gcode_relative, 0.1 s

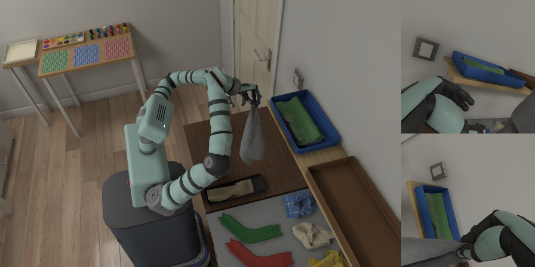R 504 -46 1358, 29 -34 -89, 93 32 18, 0, tips 12 35 105, 18 39 105, 3 38 105. L 497 152 1169, 0 -93 -37, -100 0 0, 33, tips 13 -17 104, 18 -62 105, 4 -62 105. Base. Camera 181 -884 2262, 8 64 -76, 97 -22 -9

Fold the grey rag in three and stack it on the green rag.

T1 G91 G1 X0.4 Y0.1 Z0.5 A-2.4 B0.5 C3.1 S0.4
T2 G91 G1 X-0.5 Y-0.7 Z0.2 A-0.3 B0.0 C0.0 S32.6
